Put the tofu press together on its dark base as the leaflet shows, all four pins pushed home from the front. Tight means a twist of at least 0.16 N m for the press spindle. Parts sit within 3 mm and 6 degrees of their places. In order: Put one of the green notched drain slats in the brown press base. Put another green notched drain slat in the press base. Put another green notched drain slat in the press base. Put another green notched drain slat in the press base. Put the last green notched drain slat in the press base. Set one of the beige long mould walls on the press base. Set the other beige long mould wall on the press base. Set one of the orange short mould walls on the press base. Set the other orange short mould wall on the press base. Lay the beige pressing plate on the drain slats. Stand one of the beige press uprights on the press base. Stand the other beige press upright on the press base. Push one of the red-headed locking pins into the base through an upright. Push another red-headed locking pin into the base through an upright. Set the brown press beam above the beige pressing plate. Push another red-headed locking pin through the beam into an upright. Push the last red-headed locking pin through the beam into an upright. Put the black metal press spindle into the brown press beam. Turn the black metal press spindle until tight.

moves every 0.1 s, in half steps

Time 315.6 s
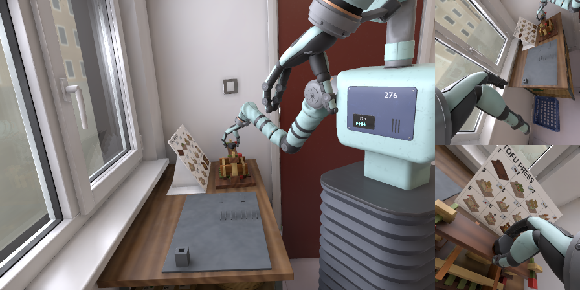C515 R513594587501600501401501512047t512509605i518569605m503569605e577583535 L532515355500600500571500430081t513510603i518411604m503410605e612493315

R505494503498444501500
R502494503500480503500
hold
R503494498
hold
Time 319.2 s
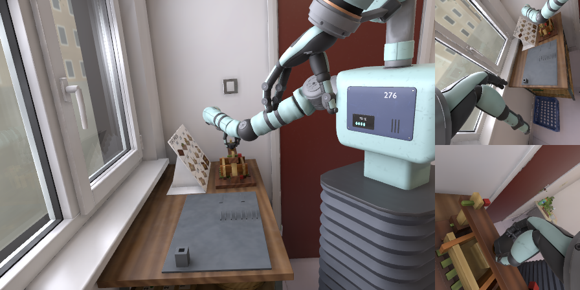C515 R512594588500600501593500536035t509515604i519562605m503563606e529559516 L532515355500600500571500430081t513510603i518411604m503410605e612493315

R503498498498490501500t499500500i500501500m500501500e509516498
R503498498500486500500t499499500i500501500m500501500
R503498498500484500500t499499500i500502500m500502500
R502496499500490500500t499498500i500502500m500502500
R502496499t500494500i500505500m500505500
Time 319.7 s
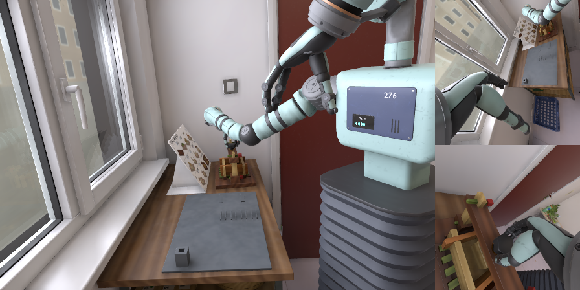C515 R512594588500600500589500547040t509513605i519565606m503566606e531564515 L532515355500600500571500430081t513510603i518411604m503410605e612493315

Rt502493500i499508500m500506500
Rt503495500i499506500
Rt503498500i499502500
R503490500
R503474500
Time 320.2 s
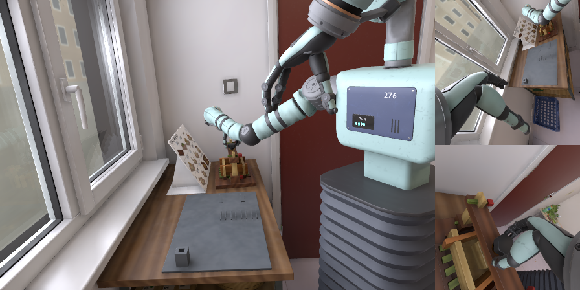C515 R512594588500600500589500546052t512507605i518572606m503571606e531563515 L532515355500600500571500430081t513510603i518411604m503410605e612493315

R506458501498494501500t501500500
R512452503498480501500
R523456507500466500500
R532466511502454499500
R535478515500446500500
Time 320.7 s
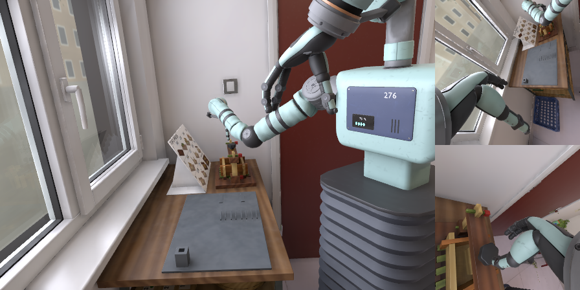C515 R516583590500600500575500567052t512507605i518571606m503572606e534568514 L531515355500600500571500430081t513510603i518411604m503410605e612493315

R536486517500444500500e554550516
R539490517500446500500e557548521
R541492516500446500500e556540519
R541496516500444500500e556536519
R539498517500444500500e556530522
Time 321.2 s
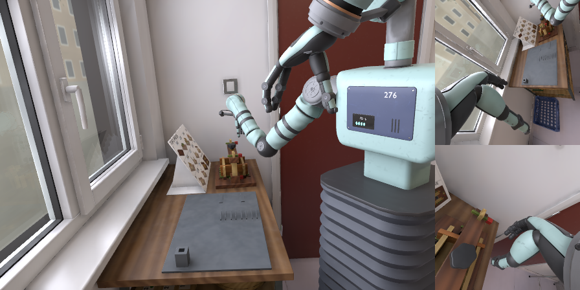C515 R526581595500600500529500596052t512507605i518571606m503572606e550580519 L532515355500600500571500430081t513510603i518411604m503410605e612493315

R539498517500446500500e554524523
R539498517500446500500e554520523
R541500516500444500500e553514525
R541500516498444501500e548510525
R539498517498446501500
